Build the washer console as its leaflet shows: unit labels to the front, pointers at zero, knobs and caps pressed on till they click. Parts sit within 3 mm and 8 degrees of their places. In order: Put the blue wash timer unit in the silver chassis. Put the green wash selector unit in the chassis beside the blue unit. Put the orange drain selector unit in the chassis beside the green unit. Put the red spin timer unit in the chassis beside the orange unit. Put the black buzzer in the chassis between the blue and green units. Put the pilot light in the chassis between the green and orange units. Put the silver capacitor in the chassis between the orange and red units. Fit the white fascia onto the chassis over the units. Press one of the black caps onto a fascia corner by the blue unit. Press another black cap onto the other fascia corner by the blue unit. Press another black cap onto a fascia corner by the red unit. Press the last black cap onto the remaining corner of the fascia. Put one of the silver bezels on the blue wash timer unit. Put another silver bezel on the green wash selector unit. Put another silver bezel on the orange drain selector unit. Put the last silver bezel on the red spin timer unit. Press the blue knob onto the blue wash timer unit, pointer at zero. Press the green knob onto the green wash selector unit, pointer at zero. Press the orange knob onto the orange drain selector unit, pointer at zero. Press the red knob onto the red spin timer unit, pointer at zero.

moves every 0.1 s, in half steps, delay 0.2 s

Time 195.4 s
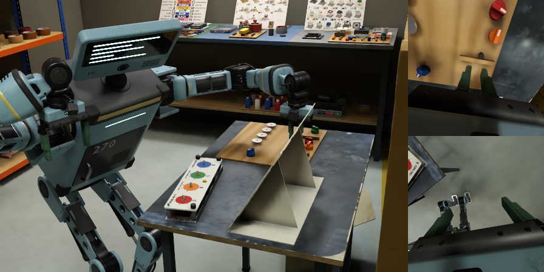C522 R401630557500600499431500428109e336612537 L578677671500600499589500454022e532633732

L502508501500498500500
L500502500
hold
hold
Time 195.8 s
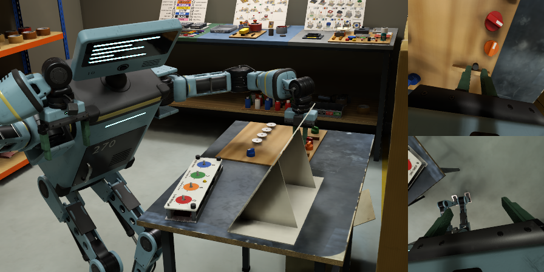C522 R401630557500600499431500428109e336612537 L582682673500600499590500457022e532634732

hold
L500518500
L500534500
L499538502
L500530500
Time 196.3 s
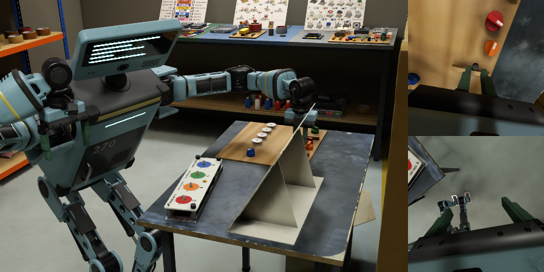C522 R401630557500600500431500428109e336612537 L582683673500600499590500457022e532635732

L500518500
L500506500
hold
L500500500501500498478
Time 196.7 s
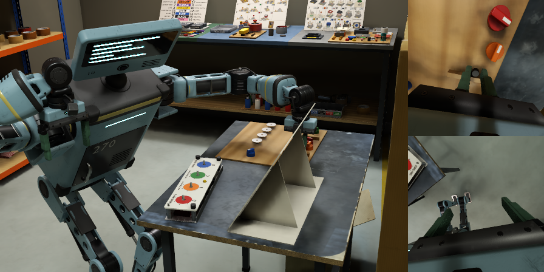C522 R401630557500600500431500428109e336612537 L582690673500600499590500457022e532636733

hold
hold
hold
L500496500
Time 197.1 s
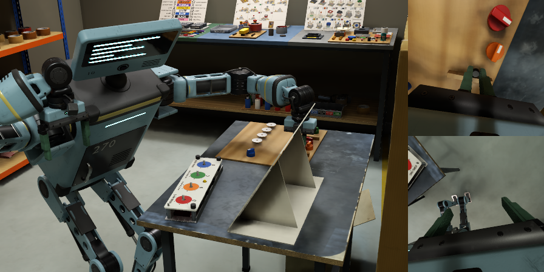C522 R401630557500600500431500428109e336612537 L582690673501600500590499457015e532636733

L500480500
L497462497497502501500
L480440484499506502500
L463426467500510500500
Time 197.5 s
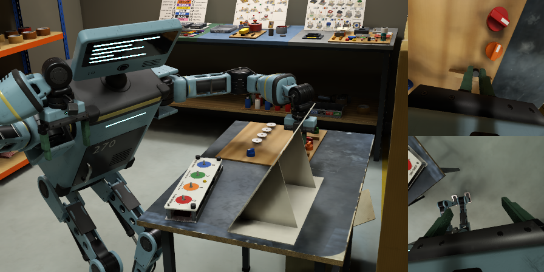C522 R401630557500600500431500428109e336612537 L582687673501600499590499457015e532636733

L445432449500514500500
L431448439500516500500e509478478
L425462433502518501500
L421470431500520500500
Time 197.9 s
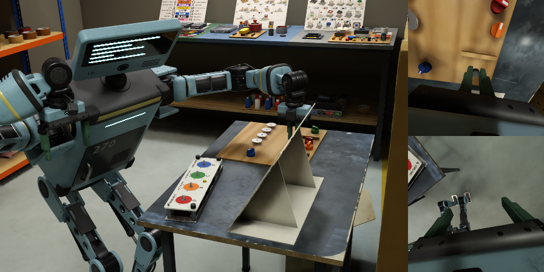C522 R401630557500600500431500428109e336612537 L572673665501600499586499449015e532633731

L421478431499520502500
L422482430499520502500
L420486429499522502500
L418488428500522500500
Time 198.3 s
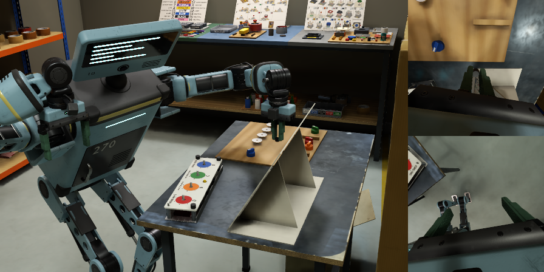C522 R401630557500600499431500428109e337612537 L555667651500600499578499437015e534630725

L418492428500520500500e508490435
L420494429500520500500e505486436
L420496429499520502500
L418498430499520502500
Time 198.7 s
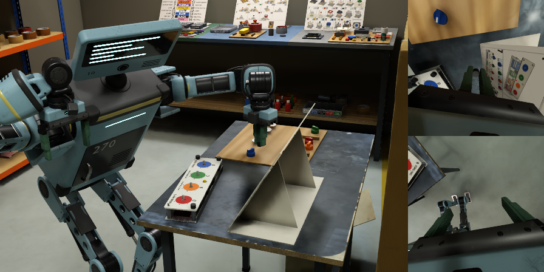C522 R401630557500600499431500428109e336612537 L538665635501600499567499426015e537629712

L418498428500522500500
L420500429500522500500
L420502429499520502500
L419504431499520502500e480490417
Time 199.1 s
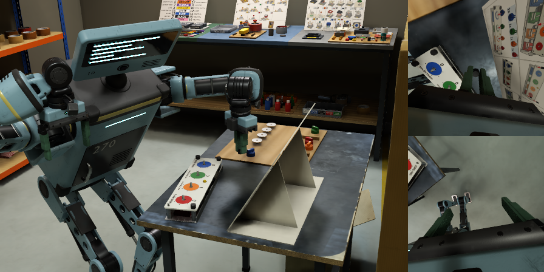C522 R401630557500600499431500428109e336612537 L520664619500600500554499416015e537627695

L419504431500520500500e475488415
L418504428498520499500
L420508429498520499500
L420508429500520500500
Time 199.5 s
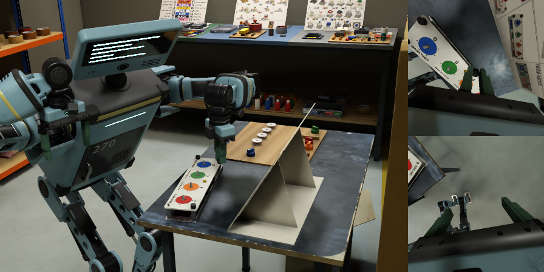C522 R401630557500600499431500428109e336612537 L503665604500600500541500409015e532625677

L420510429500520500500
L420512429498522499500
L419514431497522501500
L421516431497520501500
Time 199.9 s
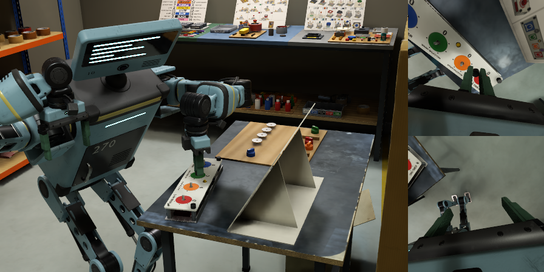C522 R401630557500600499431500428109e336612537 L485667588500600500526500404015e523625657

L428522436500518500500
L437524446500516500500
L460524465498510499500
L481522482498504499500
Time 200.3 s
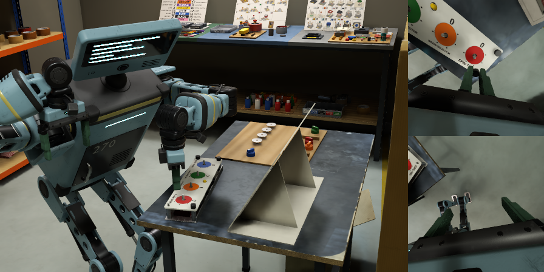C522 R401630557500600499431500428109e336612537 L469671574500600500512500401015e510627641

L496514494
hold
hold
L500500500
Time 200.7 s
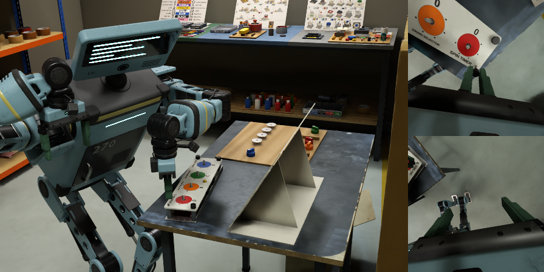C522 R401630557500600499431500428109e336612537 L465675570500600499509499400015e504629637

hold
L500502500
L500504500
L500508500
L500510500
L500510500
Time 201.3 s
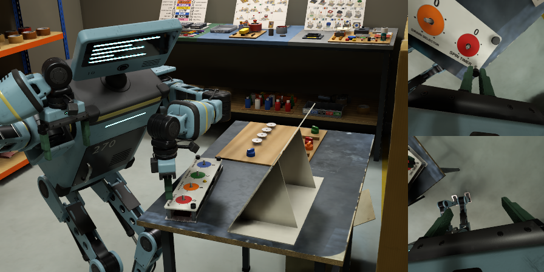C522 R401630557500600500431500428109e336612537 L465675570500600499509499400015e504629637

L502510501
L502510501
L500510500
L500510500
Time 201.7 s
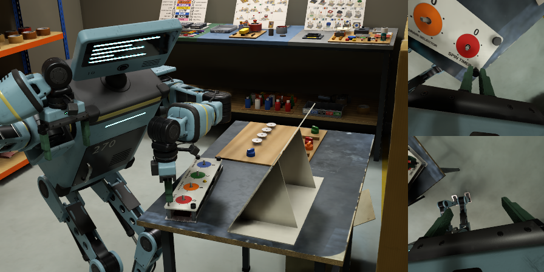C522 R401630557500600500431500428109e336612537 L465678570500600499509499400015e504630637

L500510500
L500510500
L500510500
L500510500
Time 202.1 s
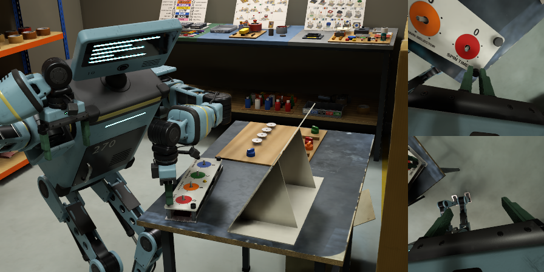C522 R401630557500600500431500428109e336612537 L465680570500600499509499400015e505631637

L500510500
L500512500
L500514500
L500514500
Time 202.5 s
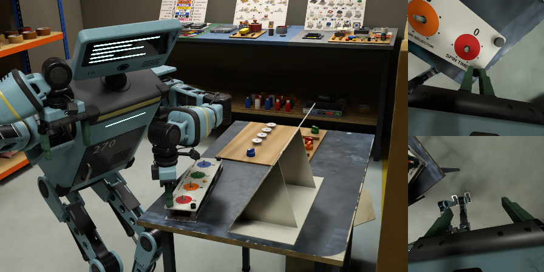C522 R401630557500600499431500428109e336612537 L465681570500600499509499400015e505632637

hold
L500510500
L500506500
L500500500
L500496500
hold
hold
L500500500
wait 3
L500500500500500500510
L500500500500500500509
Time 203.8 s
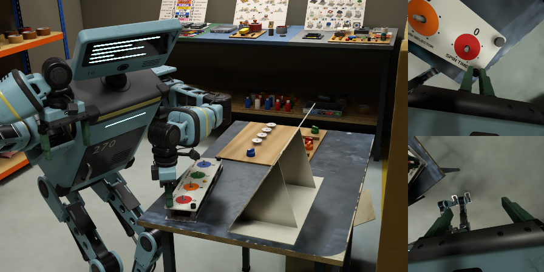C522 R401630557500600499431500428109e336612537 L465681570500600499509499400015e505632637

hold
hold
L501492503500500500529
L505474508
L516462525
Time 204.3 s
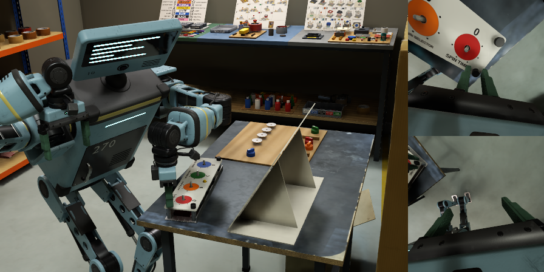C522 R401630557500600500431500428109e336612537 L465681570500600499509499400024e505632637

L534460558
L550466583
L554476593
L555486596502502501500
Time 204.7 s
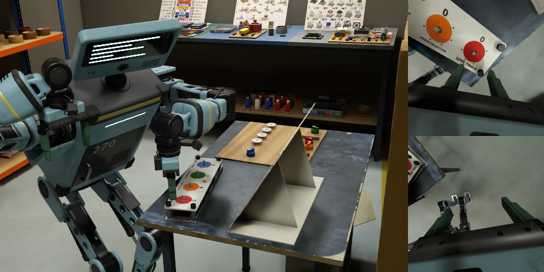C522 R401630557500600500431500428109e336612537 L468674577500600499509499400053e510629642

L557490597
L558494599
L558498599
L557500597
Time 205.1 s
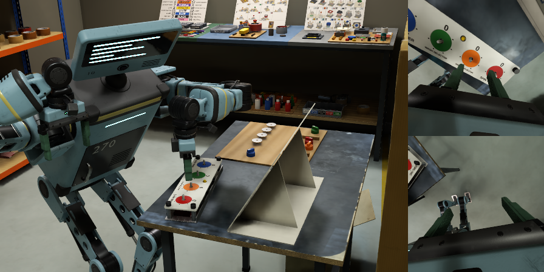C522 R401630557500600500431500428109e336612537 L480670597500600499508499400053e525628660

L557500597e537500610
L557502599
L557502599
L557504597
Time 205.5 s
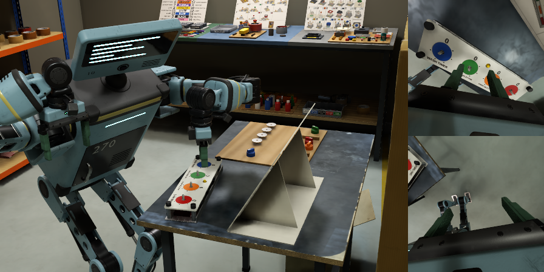C522 R401630557500600500431500428109e336612537 L493670618500600499508499400053e535630682

L557504597
L557506597
L557506597
L557506597
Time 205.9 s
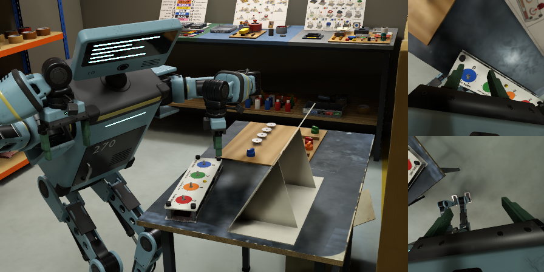C522 R401630557500600500431500428109e336612537 L505670640500600499508499400053e537632709

L557506597
L557508597
L557508597
L558508595
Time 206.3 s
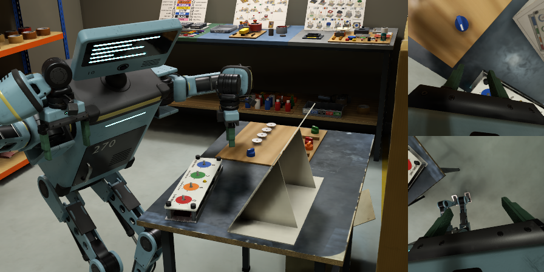C522 R401630557500600500431500428109e336612537 L518672661500600499508499400053e531633735

L558508595
L557510597
L557510597e438494566
L555510596e443500553
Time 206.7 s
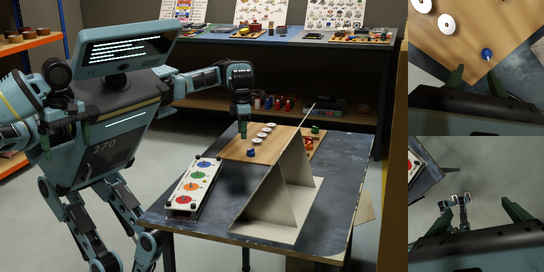C522 R401630557500600500431500428109e336612537 L530674681500600499508499400053e517632757

L556510594
L558512595
L557514597
L554512593e469498520
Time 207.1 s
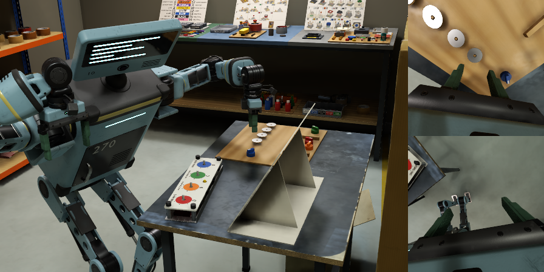C522 R401630557500600500431500428109e336612537 L542676702500600499508499400053e504631769

L551512586e477502515
L543512572e483502511
L528510549
L515508527
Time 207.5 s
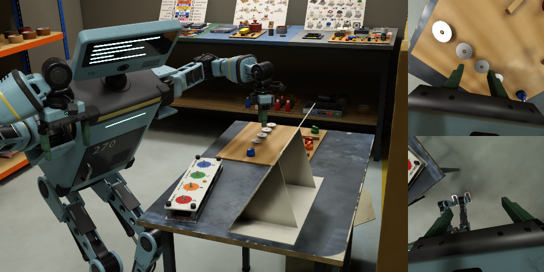C522 R401630557500600500431500428109e336612537 L554679723500600499508499400053e497630774

L506502511
hold
L500500500
hold
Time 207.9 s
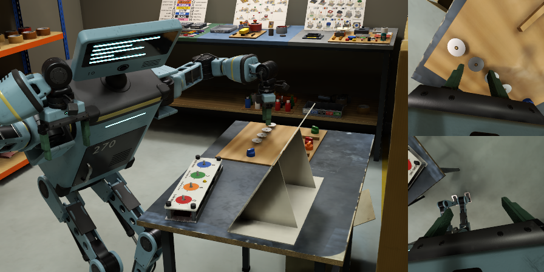C522 R401630557500600500431500428109e336612537 L558680730500600499508499400053e496630775

L501508498
L501524498
L501538498
L500538500
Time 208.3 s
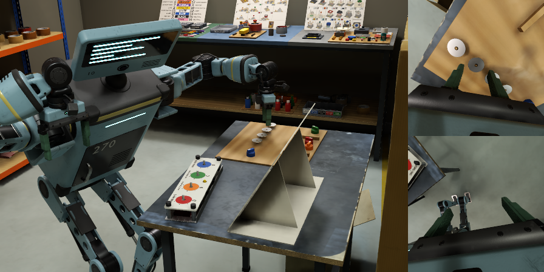C522 R401630557500600500431500428109e336612537 L559681730501600499508499400053e496630775

L500528500
L500514500
L500504500
hold
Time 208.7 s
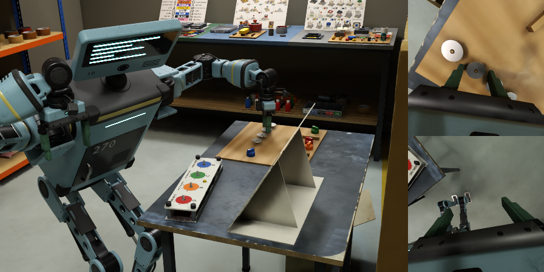C522 R401630557500600500431500428109e336612537 L559689730501600499508499400053e496630775

L500500500500500500460
L500500500500500500460
L500500500500500500460
L500500500500500500490
L500496500500500500490
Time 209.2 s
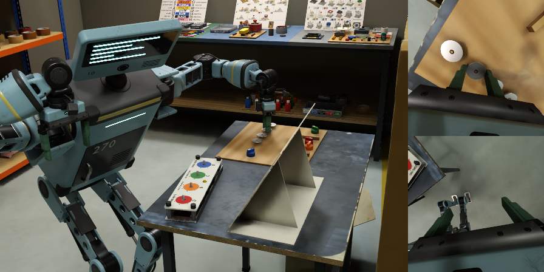C522 R401630557500600500431500428109e336612537 L559689730501600499508499400041e496630775

L500488500500500500490
L497482497
L490478486
L476478467
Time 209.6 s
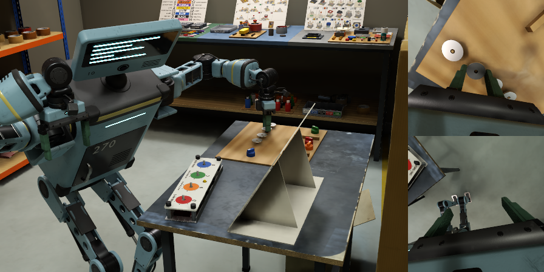C522 R401630557500600500431500428109e336612537 L559687730501600499508499400041e496630775

L456480441e505508498
L441484420
L436486409
L434488410499500502500
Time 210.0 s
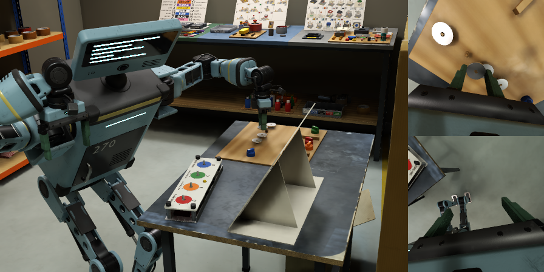C522 R401630557500600499431500428109e336612537 L552683720501600500508499400041e496630775

L434488410
L434490410
L434490410
L432490410
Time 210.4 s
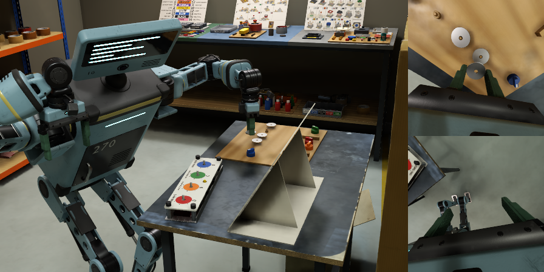C522 R401630557500600499431500428109e336612537 L537680701501600500508500400041e502630771

L432490408
L434492410
L434492410e570506411
L434492410
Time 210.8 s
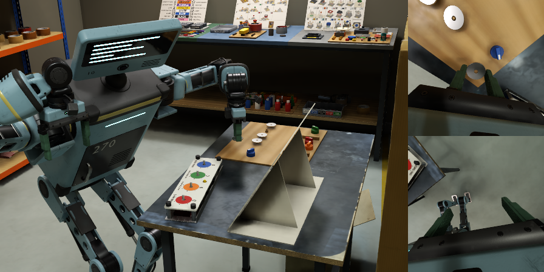C522 R401630557500600499431500428109e336612537 L523678681501600500508500400041e515632760

L434490409
L434492410
L434492410e543496371
L435494413e530492370
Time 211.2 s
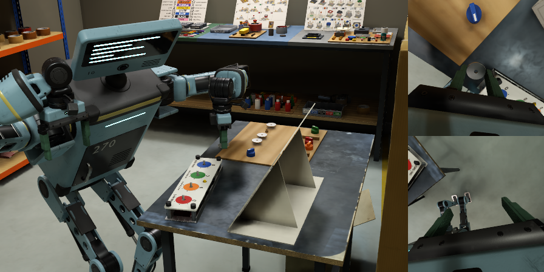C522 R401630557500600499431499428109e336612537 L508676661500600500508500400041e530633738

L439496419e519494379
L451500432e508500400
L470506456e502502439
L484508479
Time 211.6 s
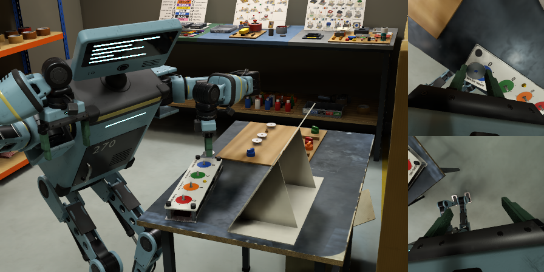C522 R401630557500600499431500428109e336612537 L495675643500600500508500400041e537632710

L494506493
hold
hold
hold
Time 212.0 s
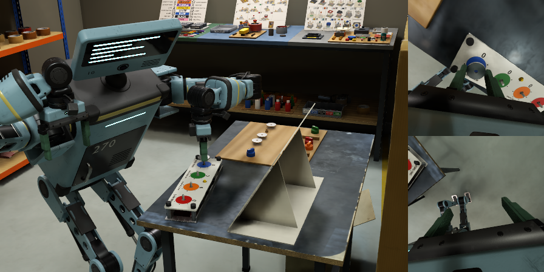C522 R401630557500600499431500428109e336612537 L491676639500600499508499400041e537633701

L502502501
L502504501
L502508501
L500510500
L499510502
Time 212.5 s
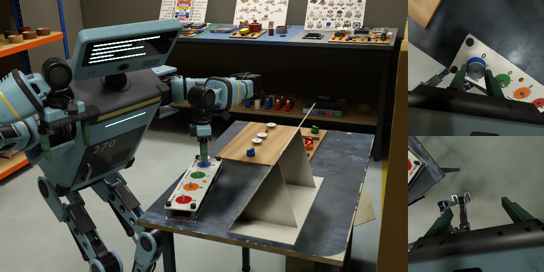C522 R401630557500600500431500428109e336612537 L492677639500600499508499400041e537633701

L499510502
L500512500
L500512500
L500512500
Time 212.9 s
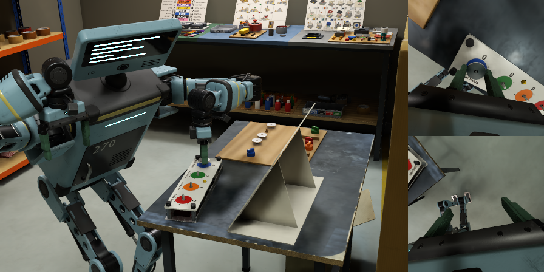C522 R401630557500600500431500428109e336612537 L492679639500600499508499400041e537634701

L500510500
L500508500
L500506500
L500504500
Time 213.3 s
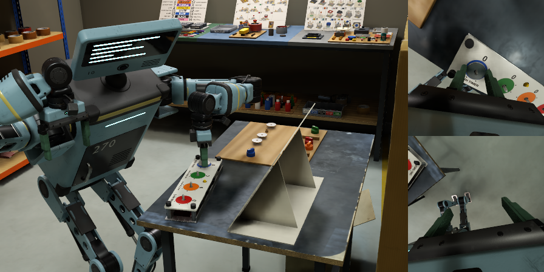C522 R401630557500600500431500428109e336612537 L492682639500600499508499400041e537636701

hold
hold
L500502500499500502510
hold
hold
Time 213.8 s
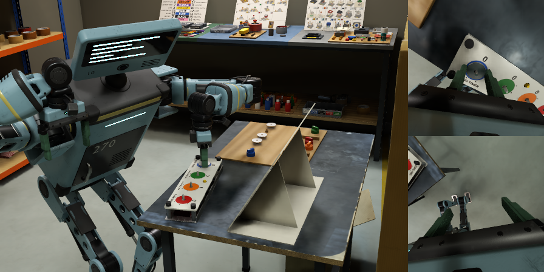C522 R401630557500600500431500428109e336612537 L492682639500600499508500400041e537636701

hold
L502494501
L504478506
L514462520
L533456547
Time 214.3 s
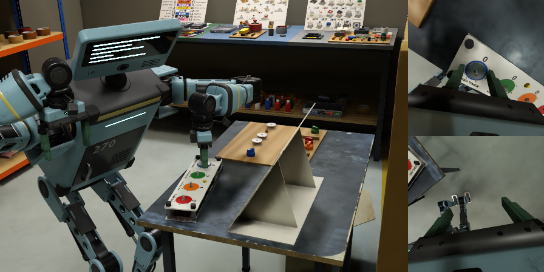C522 R401630557500600500431500428109e336612537 L492682639499600499508499400051e537636702

L550460571500500500503
L557472582e481486617
L559482587e470492623
L561490587e458494621
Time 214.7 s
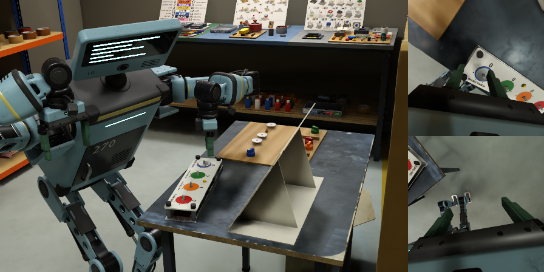C522 R401630557500600500431500428109e336612537 L498673649499600499508499400051e536633715

L563494588
L563496586
L562498586
L562500586
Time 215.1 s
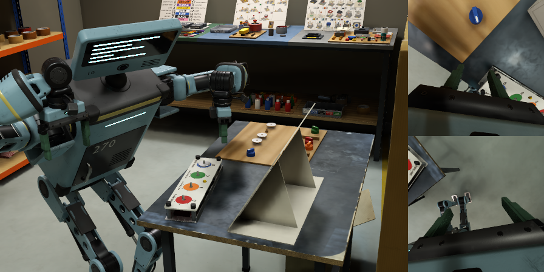C522 R401630557500600500431500428109e336612537 L511671667499600499508499400054e527631742

L561502587
L563504588
L561506587e441500554
L562508586e447504544
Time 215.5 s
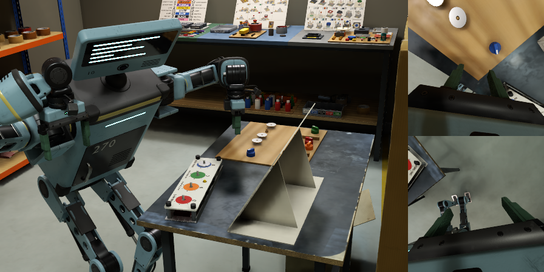C522 R401630557500600500431500428109e336612537 L525670686499600499508499400054e513631762

L562508586501500498500e452500535
L561510587e460500527
L561510587e466498521
L561512587e475498514
